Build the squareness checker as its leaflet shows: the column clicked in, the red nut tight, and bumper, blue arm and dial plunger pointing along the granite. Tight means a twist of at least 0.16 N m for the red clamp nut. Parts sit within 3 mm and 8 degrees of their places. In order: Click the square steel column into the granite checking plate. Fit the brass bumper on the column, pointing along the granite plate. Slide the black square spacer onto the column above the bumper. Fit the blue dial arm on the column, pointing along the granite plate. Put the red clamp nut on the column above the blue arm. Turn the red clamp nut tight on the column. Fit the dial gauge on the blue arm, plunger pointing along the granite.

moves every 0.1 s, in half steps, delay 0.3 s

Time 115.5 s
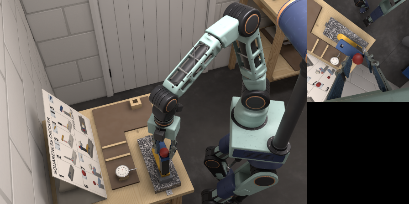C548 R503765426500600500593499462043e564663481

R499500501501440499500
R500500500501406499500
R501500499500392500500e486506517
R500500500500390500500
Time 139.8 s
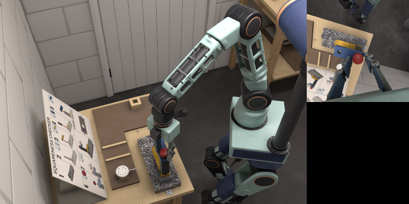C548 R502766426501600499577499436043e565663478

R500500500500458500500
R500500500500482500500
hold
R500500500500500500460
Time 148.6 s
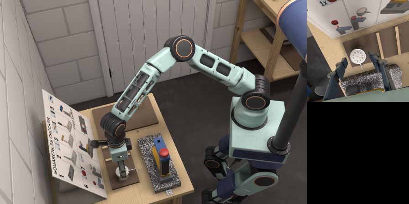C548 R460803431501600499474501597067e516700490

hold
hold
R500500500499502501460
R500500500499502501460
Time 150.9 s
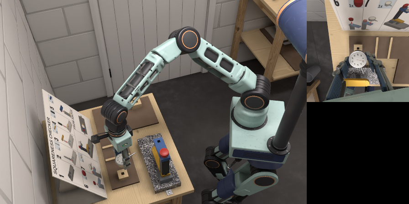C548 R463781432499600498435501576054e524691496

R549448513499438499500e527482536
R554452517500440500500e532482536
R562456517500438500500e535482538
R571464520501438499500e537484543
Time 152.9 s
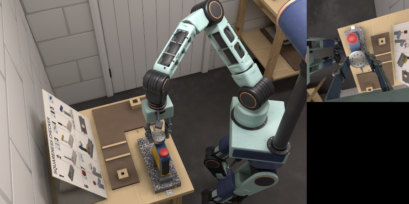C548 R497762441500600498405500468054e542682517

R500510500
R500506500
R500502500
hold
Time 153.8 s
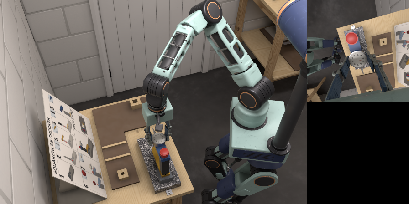C548 R497766441500600498405500468054e541683517

hold
hold
R500484500500500500508e500500503
R500458500e507494501
R503434500500500500522e518486499
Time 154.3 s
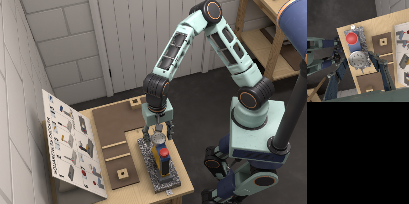C548 R497766441500600498405500468072e541683517

R508420503e525482497
R520414509500500500537e533480502
R537416517e541480510
R545430520501500499537e541482516
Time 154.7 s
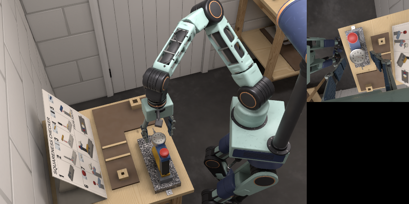C548 R497758441500600498405500468086e543682518

R541448516e532488513
R525470509
R511488506
hold
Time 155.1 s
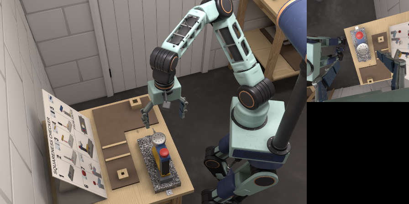C548 R504740444500600498405499468125e552677520

R500500500500500500500
hold
hold
hold
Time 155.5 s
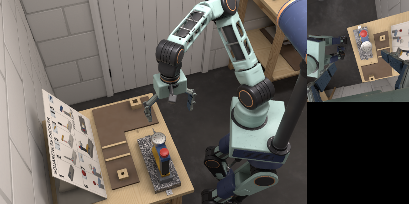C548 R508736446500600498405500468138e555677521

hold
hold
hold
hold
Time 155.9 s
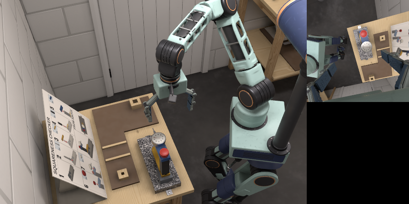C548 R508736446500600498405499468138e555677521

hold
hold
hold
hold
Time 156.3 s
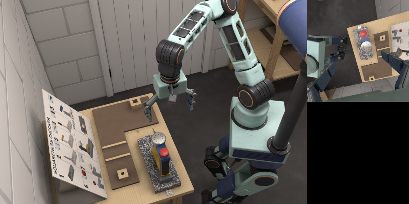C548 R508736446500600498405499468138e555677521

hold
hold
hold
hold
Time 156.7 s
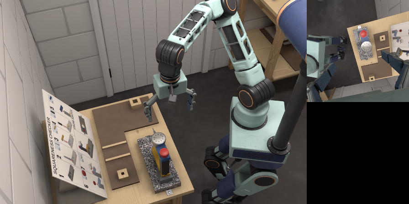C548 R508736446500600498405499468138e555677521

done
